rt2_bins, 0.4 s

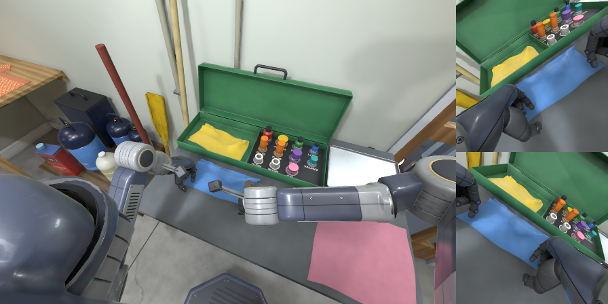R 353 82 28, -15 14 -98, 99 8 -14, 16, tips 15 25 124, 15 68 125, 7 43 74, -10 40 66, -22 39 59. L 357 277 29, -15 -15 -98, -99 9 14, 16, tips 15 -25 124, 15 -69 126, 7 -43 74, -10 -40 66, -22 -39 59. Base. Head 22 50. Camera 104 30 587, 59 24 -77, 38 -93 0

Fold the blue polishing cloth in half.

0 128 128 125 128 128 128 212 128 128 128 128 128 128 128 128 128 128 128 128 128 128 128 127 127 124 128 128 128 212 128 128 128 128 128 128 128 128 128 128 128 128 128 128 128 128 128 128 128 128
